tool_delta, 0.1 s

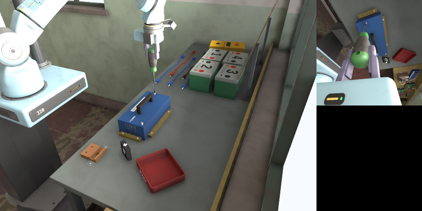R -23 347 837, 2 100 5, 84 1 -54, 29. Camera 582, -2 56 83, 100 4 0

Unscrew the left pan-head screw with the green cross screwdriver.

R507501505502498442490
